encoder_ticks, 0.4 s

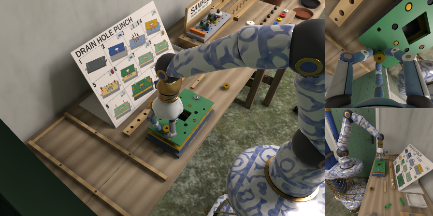R joints -47 20 -38 113 15 52 157, 450 106 69, 0 0 -100, -91 -41 0, 33, tips 0 -24 147, 21 12 147, -22 12 147. Torso joints 439. Base. Camera 166 562 768, 37 -56 -75, -82 -57 2
1509,2275,1615,3333,2223,2640,3839,33,0,-24,147,21,12,147,-22,12,147,439,0,0,2048

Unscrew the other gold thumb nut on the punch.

1509,2273,1616,3334,2221,2640,3834,9,0,-17,147,14,8,146,-14,8,146,439,0,0,2048
